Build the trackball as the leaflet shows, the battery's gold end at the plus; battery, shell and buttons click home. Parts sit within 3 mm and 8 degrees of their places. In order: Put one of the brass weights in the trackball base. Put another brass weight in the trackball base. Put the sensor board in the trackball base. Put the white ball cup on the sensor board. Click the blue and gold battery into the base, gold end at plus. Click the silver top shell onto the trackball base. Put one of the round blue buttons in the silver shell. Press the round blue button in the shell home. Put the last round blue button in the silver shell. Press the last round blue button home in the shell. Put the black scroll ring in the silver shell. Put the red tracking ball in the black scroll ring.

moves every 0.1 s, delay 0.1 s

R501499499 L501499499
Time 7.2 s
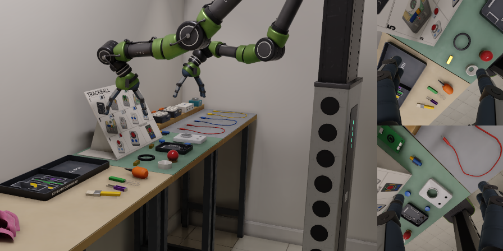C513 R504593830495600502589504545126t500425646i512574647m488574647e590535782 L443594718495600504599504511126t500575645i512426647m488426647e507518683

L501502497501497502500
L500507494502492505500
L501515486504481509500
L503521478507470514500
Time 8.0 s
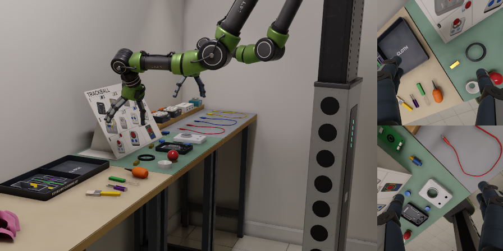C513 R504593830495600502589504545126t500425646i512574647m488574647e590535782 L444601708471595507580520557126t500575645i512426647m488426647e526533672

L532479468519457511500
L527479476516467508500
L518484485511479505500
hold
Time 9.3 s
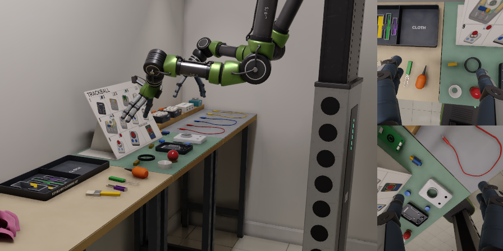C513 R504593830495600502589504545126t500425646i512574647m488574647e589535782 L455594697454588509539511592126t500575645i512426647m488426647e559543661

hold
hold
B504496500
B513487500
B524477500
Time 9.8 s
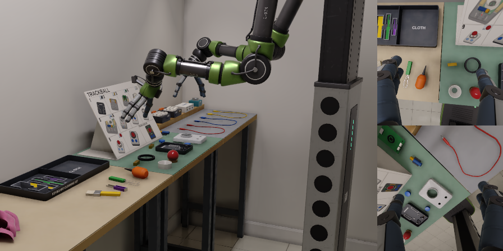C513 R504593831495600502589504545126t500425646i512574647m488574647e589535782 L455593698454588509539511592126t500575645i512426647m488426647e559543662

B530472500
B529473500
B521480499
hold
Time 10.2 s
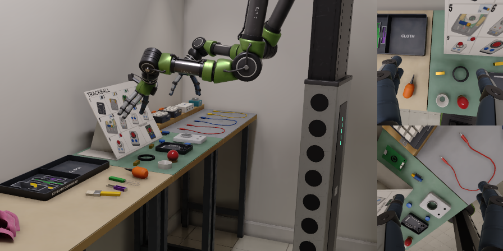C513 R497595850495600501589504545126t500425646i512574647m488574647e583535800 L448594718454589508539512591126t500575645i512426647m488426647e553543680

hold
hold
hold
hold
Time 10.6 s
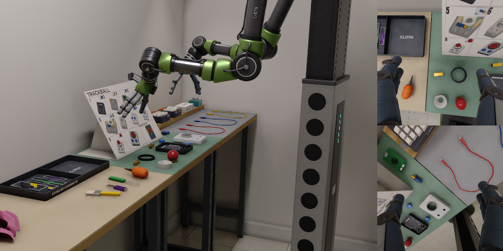C513 R499592847495600503589504545126t500425646i512574647m488574647e584535799 L450593714454588509539511592126t500575645i512426647m488426647e554543680

hold
hold
hold
hold
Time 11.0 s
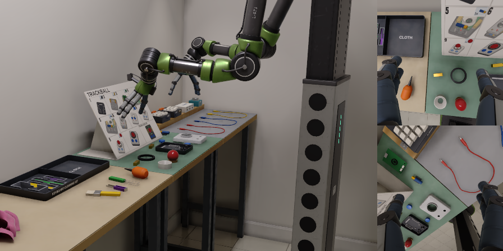C513 R497594849495600502589504545126t500425646i512574647m488574647e583534800 L448594717454589508539511591126t500575645i512426647m488426647e553543680

hold
hold
hold
hold
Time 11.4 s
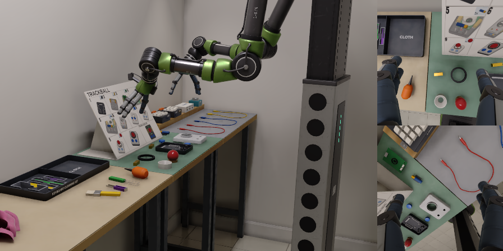C513 R498593848495600502589504545126t500425646i512574647m488574647e584535800 L449593715454588509539511592126t500575645i512426647m488426647e553543680

hold
R501503501 L501502501
R502509499e500509500 L502509499e500509500
R502518498e500518500 L502518498e499518500
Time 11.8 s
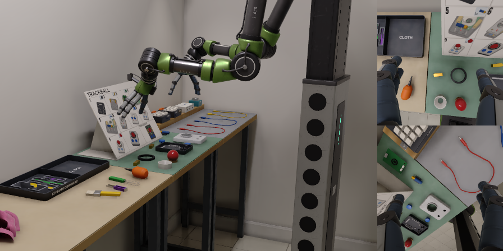C513 R498594849495600502589504545126t500425646i512574647m488574647e583535800 L449594716454588509539511591126t500575645i512426647m488426647e553543680

R502525498e499525501 L502526498e499526500
R501528499e499527501 L501529499e498528500
R500527500e499527501 L500527500e498528500
R500520500e499523501 L500520500e498524500
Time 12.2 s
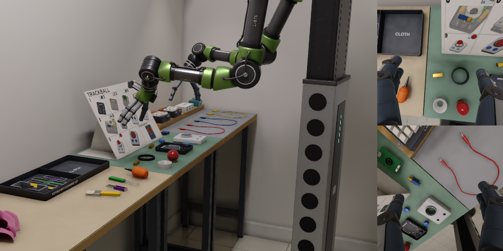C513 R498603848495600502589504545126t500425646i512574647m488574647e584543800 L449603716454588509539511592126t500575645i512426647m488426647e553551680

L501510500
hold
hold
hold
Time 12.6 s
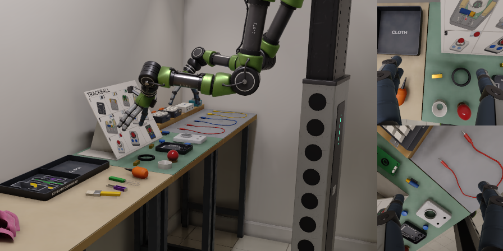C513 R498606848495600502589504545126t500425646i512574647m488574647e584547800 L449606716454588509539511591126t500575645i512426647m488426647e553555680

hold
hold
hold
L501503499t500492500i500508500m500508500
L502507497t500488500i500512500m500512500
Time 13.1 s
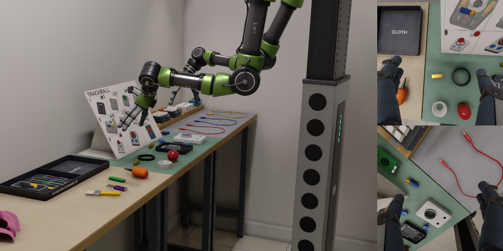C513 R498606848495600502589504545126t500425646i512574647m488574647e583547800 L449606716454588509539511591126t500575646i512426647m488426647e553555680

L504515493t500489500i500511500m500511500
L506523489t500489500i500511500m500511500
L508532486t500489500i500511500m500511500
L509538485t500489500i500511500m500511500
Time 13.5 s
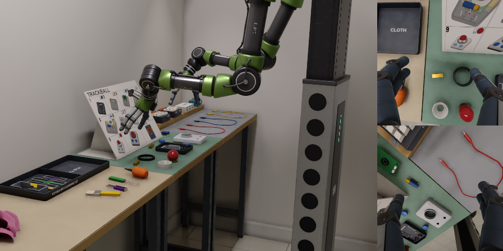C513 R498606848495600502589504545126t500425646i512574647m488574647e584547800 L450611714454588509539511591101t500560646i512442647m488442647e555555679

L508542487t500489500i500511500m500511500
L506542490t500489500i500511500m500511500
L504537494t500489500i500511500m500511500
L502530496t500489500i500511500m500511500
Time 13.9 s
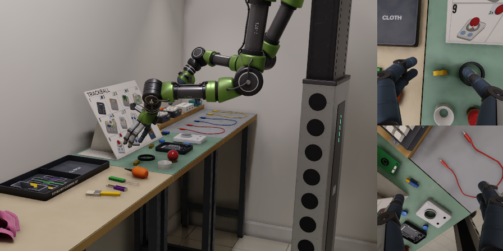C513 R498606848495600502589504545126t500425646i512574647m488574647e584547800 L452623710454588509539511592077t500548646i512454647m488454647e555555679

L501523498t500489500i500511500m500511500
L501517499t500490498i500508499m500508499
L502512499t500497500i500503500m500503500
L501508500t500490498i500508499m500508499
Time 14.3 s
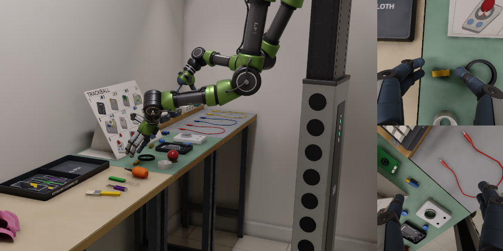C513 R498606848495600502589504545126t500425646i512574647m488574647e584547800 L452632709454588509539511592051t500534646i512466647m488466647e554555679

Lt500501500i500501500m500501500
hold
Lt500504501
hold
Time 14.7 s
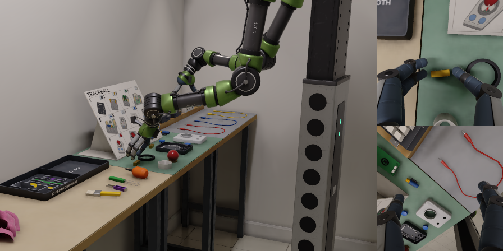C513 R498606848495600502589504545126t500425646i512574647m488574647e584547800 L453634709454588509539511592047t500533645i512469646m488469646e553555679

hold
L501504499500500501500
L502508499
L502512499
L501513500
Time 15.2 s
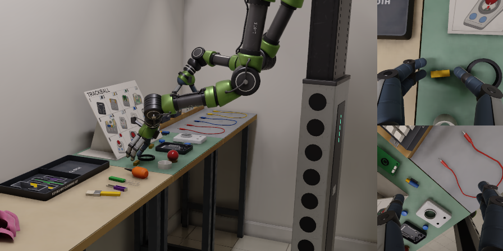C513 R498606848495600502589504545126t500425646i512574647m488574647e584547800 L453635709454588509539511591048t500533646i512468646m488468646e553555679

L501512500
L501509500t500496500i500504500m500504500
L501506500t500495500i500505500m500505500
Lt500495500
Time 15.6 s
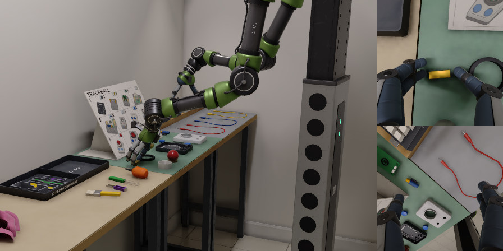C513 R498606848495600502589504545126t500425646i512574647m488574647e584547800 L453639709453588509539512592047t500533646i512469646m488469646e552555679

Lt500495500i500505500m500505500
Lt500495500i500504500
Lt500496499
Lt500490497i500506498m500507498
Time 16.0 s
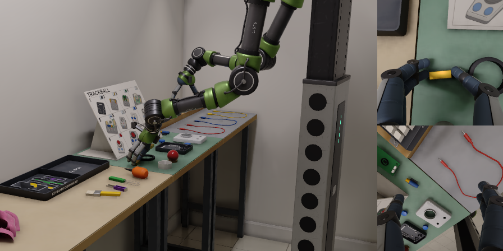C513 R498606848495600502589504545126t500425646i512574647m488574647e584547800 L453639710453588509539511592036t500528646i512475646m488474647e551555679

Lt500485495i500510497m500511497
Lt500485495i500509497m500513496
L501499499t500489497i500505499m500513497
L502494500500501500500t500489497i500503500m500516496
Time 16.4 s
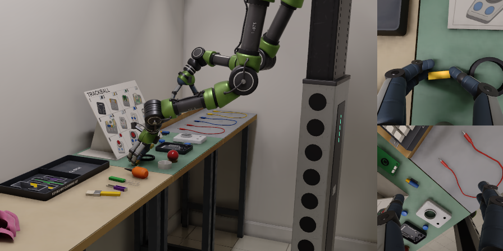C513 R498606848495600502589504545126t500425646i512574647m488574647e583547800 L453640710453588509539512591028t500524644i512484644m488473646e551555679

L503487503500504500500t500491498i500501500m500515496
L509480513500515500500t500496500i500496501m500512497
L516477523500526500500t500499501i500494502m500508499
L523479533500537500500t500498500m500510498
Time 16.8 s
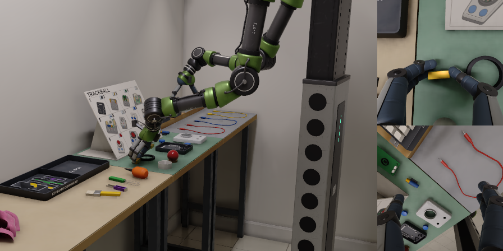C513 R498606848495600502589504545126t500425646i512574647m488574647e583547800 L454637711454588511543512589028t500524644i512485644m488473647e552555679

L527483538500544500500t500496499i500498501m500509498
L528487542500548500500t500494498
L529490543500549500500t500493498i500502500m500510498
L529493544500549499500t500493498
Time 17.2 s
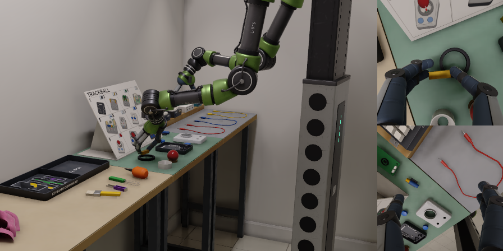C513 R498606848495600502589504545126t500425646i512574647m488574647e584547800 L461631723463588529577512562031t500525645i512480646m488474647e550555680

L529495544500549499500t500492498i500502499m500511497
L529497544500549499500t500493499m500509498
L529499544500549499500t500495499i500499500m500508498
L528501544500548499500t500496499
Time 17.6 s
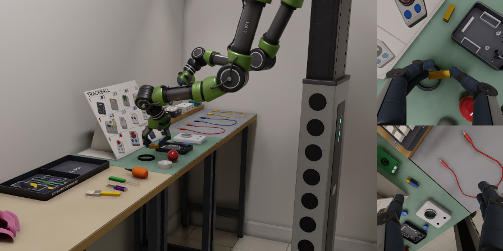C513 R498606848495600502589504545126t500425646i512574647m488574647e584547800 L470630738483588544598512513029t500525645i512483645m488473647e541553685

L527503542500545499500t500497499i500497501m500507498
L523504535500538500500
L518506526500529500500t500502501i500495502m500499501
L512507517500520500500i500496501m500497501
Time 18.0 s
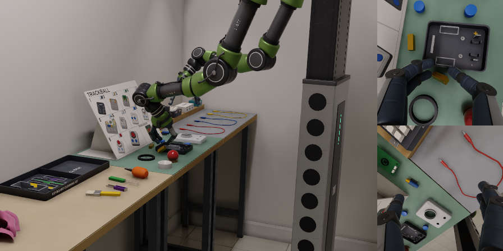C513 R498606848495600502589504545126t500425646i512574647m488574647e584547800 L479631753509588546591512460025t500522644i512480646m488479645e529548696

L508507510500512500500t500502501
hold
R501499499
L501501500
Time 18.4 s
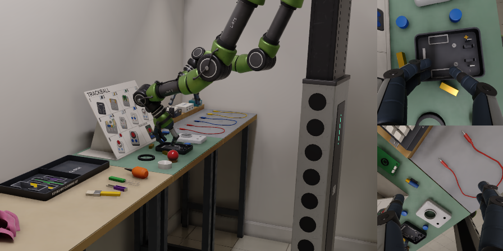C513 R498606848495600502589504545126t500425646i512574647m488574647e584547800 L482633756515588544585512448031t500525646i512477647m488477646e526546699

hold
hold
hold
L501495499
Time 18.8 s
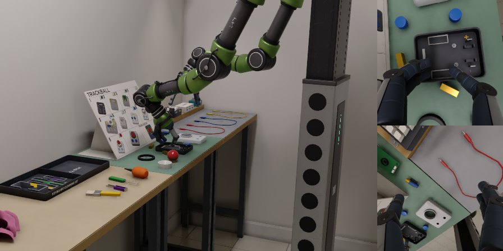C513 R498606848495600502589504545126t500425646i512574647m488574647e584547800 L482633757515588544584512448031t500525646i512477647m488476646e526546700

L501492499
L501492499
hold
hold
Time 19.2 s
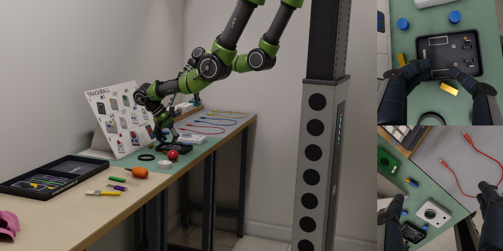C513 R498606848495600502589504545126t500425646i512574647m488574647e584547800 L482632756515588544584512448031t500525646i512477647m488476646e527547699

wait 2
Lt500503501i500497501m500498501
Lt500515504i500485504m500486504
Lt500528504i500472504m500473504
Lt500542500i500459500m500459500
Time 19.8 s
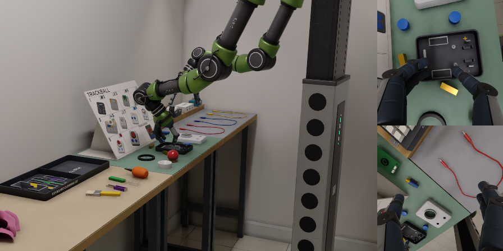C513 R498606848495600502589504545126t500425646i512574647m488574647e584547800 L482631756515588544584512448059t500539649i512463651m488463650e527547699

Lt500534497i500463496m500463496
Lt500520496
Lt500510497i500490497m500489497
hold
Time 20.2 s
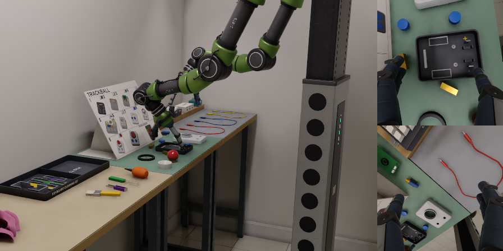C513 R498606848495600502589504545126t500425646i512574647m488574647e584547800 L482631756515588544584512448126t500571647i512428647m488428647e527547699

hold
L501498498499498499500t500492500i500508500m500509500
L501496497498495499500t500488500i500511500m500512500
L501496495495488498500i500511499m500511499
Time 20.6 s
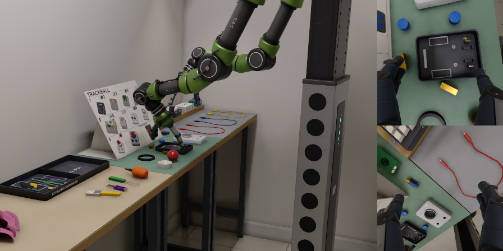C513 R498606848495600502589504545126t500425646i512574647m488574647e584547800 L482631756515589544585511449116t500568646i512434647m488434647e527547699

L501496493493481498500t500491499i500510499m500511499
L501497491490476497500t500490500i500511500m500512500
L501498490488472497500t500489499i500512500m500513500
L500499490488470497500t500489499i500512500m500513498
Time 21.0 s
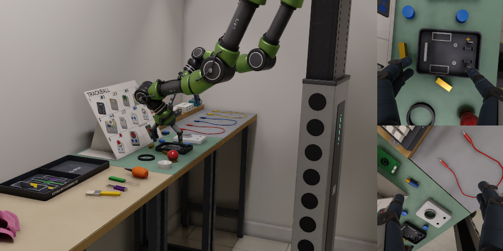C513 R498606848495600502589504545126t500425646i512574647m488574647e584547800 L482630754508592538595504470090t500555646i512447647m488449646e531549696

L501500489487469497500t500489499i500512496m500512494
L500500489488469497500t500487492i500512490m500513487
L501501489487469496500t500487488i500513485m500513487
L500502490488469496500t500487486i500511488m500511490
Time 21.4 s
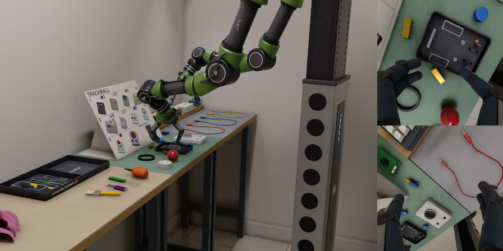C513 R498606848495600502589504545126t500425646i512574647m488574647e584547800 L482630750500597525600499504056t500539639i512465637m488467635e535551694

L501503490487469496500t500489491i500510494m500510496
L501504489487470496500t500489496i500510498m500509499
L500505490488470497500t500491499i500513500m500512500
L500506491489473497500t500487499i500512499m500510499
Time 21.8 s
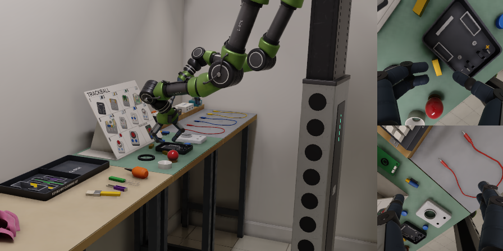C513 R498606848495600502589504545126t500425646i512574647m488574647e584547800 L481632747499599513594497533034t500527630i512475631m488477631e537551692

L500507492491477498500t500494500i500506500m500505500
L501507494493482498500t500494500i500504500m500504500
L501507495495487499500t500499499i500501499m500501499
L501506496497491499500t500495497i500504498m500504498
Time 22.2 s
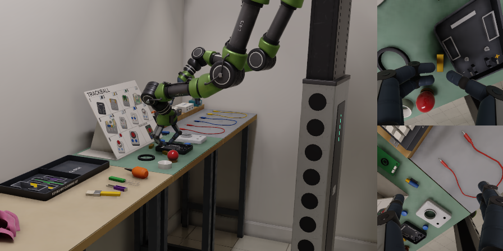C513 R498606848495600502589504545126t500425646i512574647m488574647e584547800 L481634745500600502582499557016t500517630i512485631m488485631e538552692

L501505497498495499500t500498499i500502499m500501499
L500503498t500495498i500504499m500503499
L500502499499499500500t500493496i500505498m500505498
Lt500500501i500500501m500500501
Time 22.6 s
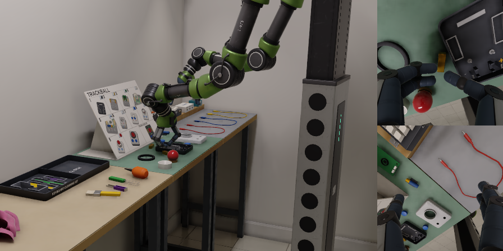C513 R498606848495600502589504545126t500425646i512574647m488574647e584547800 L481636744501600500579499561007t500512627i512489629m488488629e537552692

Lt500503503i500497502m500498502
hold
Lm500498501
Li500499500
L501504500
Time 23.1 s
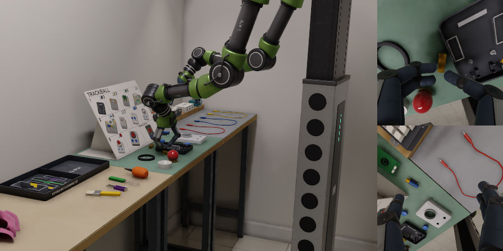C513 R498606848495600502589504545126t500425646i512574647m488574647e584547800 L481636744501600500579500561012t500515629i512486631m488486631e537551692

L501509500501499501500
L501513500
L501514500
L501512500
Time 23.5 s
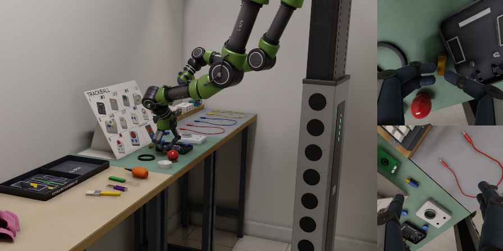C513 R498606848495600502589504545126t500425646i512574647m488574647e584547800 L481640744500600500579500562012t500515630i512486631m488486631e537551692

L501509500t500496500i500504500m500504500
L501506500t500495500i500505500m500505500
L501504499t500495500i500505500m500505500
Lt500501500i500502500m500501500
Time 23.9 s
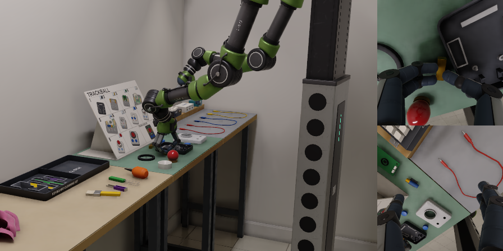C513 R498606848495600502589504545126t500425646i512574647m488574647e584547800 L481642745500600501579500562006t500512630i512489631m488488631e536551693

L501503499t500496497i500503498m500503498
hold
hold
Lt500497500
hold
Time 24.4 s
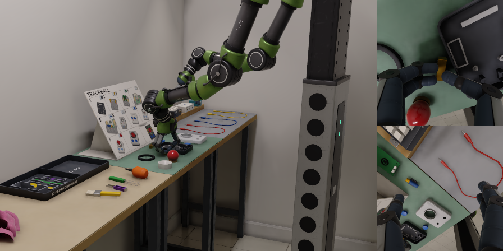C513 R498606848495600502589504545126t500425646i512574647m488574647e584547800 L481642745500600501579500562005t500511628i512489630m488488630e536551693

L501501499
L501494499
L501485500500498500500
L501468505500490500500
L502456511500480500500t500496497i500504498m500504498
L503462518500469500500t500495496
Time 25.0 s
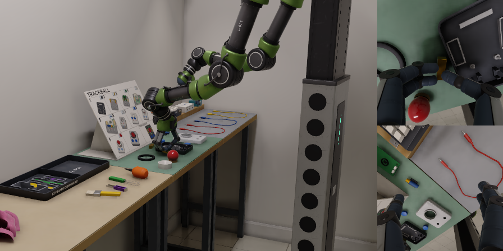C513 R498606848495600502589504545126t500425646i512574647m488574647e584547800 L481638745500600501577500564005t500511629i512489630m488489630e538552692

L504478523500461500500t500494496
L504499521500465500500i500505498m500505498
L502513516501474500500t500493496
L502518509501485500500
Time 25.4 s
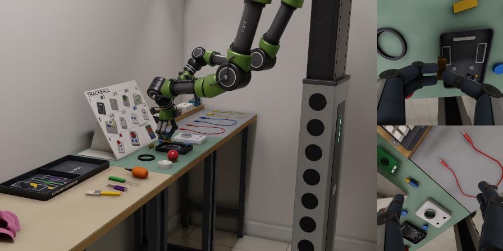C513 R498606848495600502589504545126t500425646i512574647m488574647e584547800 L482630751499600500549501587005t500511629i512489630m488489630e544553690

L501516504501492500500
L500510501t500492495i500506497m500506497
hold
Lt500491494i500507496m500507496
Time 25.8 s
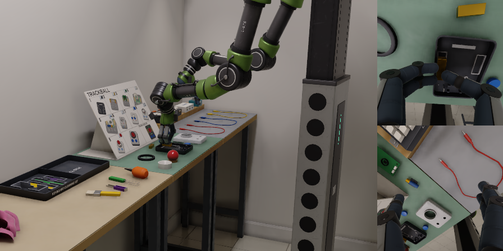C513 R498606848495600502589504545126t500425646i512574647m488574647e584547800 L482635754500600500537500593005t500511629i512489631m488489631e544553690

hold
Lt500490493i500508496m500508496
hold
L501500500t500489492i500509495m500509495
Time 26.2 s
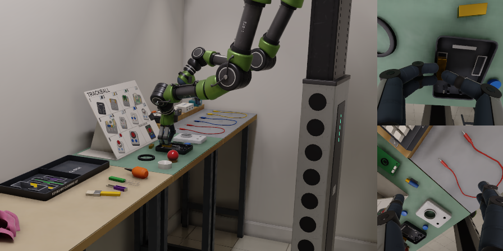C513 R498606848495600502589504545126t500425646i512574647m488574647e584547800 L482636754500600500537500593005t500511629i512489631m488489631e544553690

L501504500
L501508500t500488492i500510495m500510495
L501510500
L500509500t500490494i500508496m500508496
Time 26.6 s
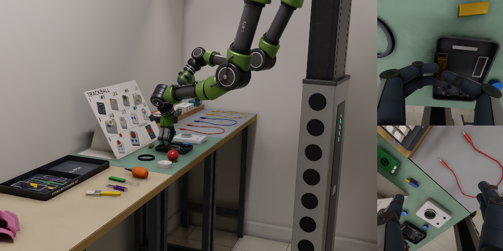C513 R498606848495600502589504545126t500425646i512574647m488574647e584547800 L482637754500600500537500593005t500511629i512489631m488489631e543553691

L500506500t500497498i500503499m500503499
L500503500t500501500i500499500m500499500
Lt500502500i500498500m500498500
Lt500502500
